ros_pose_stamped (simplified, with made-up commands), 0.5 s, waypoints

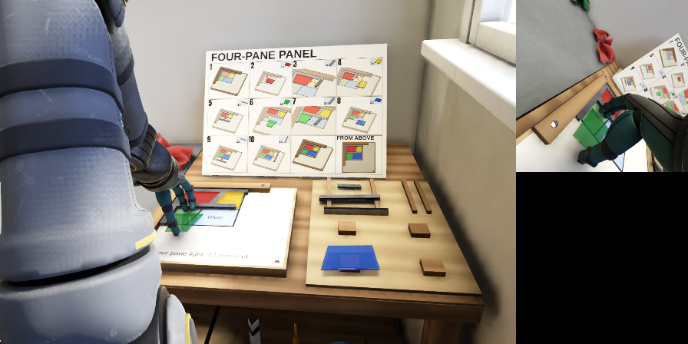R 503 127 892, 0 -14 -99, 100 2 0, 66, tips 13 0 104, 20 79 105, 5 79 105. Base. Camera -72 -123 1269, 88 16 -44, 14 -99 -7
pose: {position: {x: 0.5030, y: 0.1274, z: 0.8915}, orientation: {x: 0.699, y: 0.712, z: -0.050, w: 0.049}}
gripper: {position: 0.0660}
thumb: {thumb_x: 0.0128, thumb_y: 0.0000, thumb_z: 0.1045}
index: {index_x: 0.0202, index_y: 0.0786, index_z: 0.1054}
middle: {middle_x: 0.0053, middle_y: 0.0786, middle_z: 0.1052}
base: {forward: 0.0000, left: 0.0000, turn_left: 0.000}

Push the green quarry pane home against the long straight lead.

pose: {position: {x: 0.4967, y: 0.1215, z: 0.9068}, orientation: {x: 0.781, y: 0.622, z: -0.033, w: 0.043}}
gripper: {position: 0.0661}
thumb: {thumb_x: 0.0128, thumb_y: 0.0006, thumb_z: 0.1044}
index: {index_x: 0.0202, index_y: 0.0791, index_z: 0.1053}
middle: {middle_x: 0.0053, middle_y: 0.0788, middle_z: 0.1052}
base: {forward: -0.0001, left: -0.0001, turn_left: 0.000}
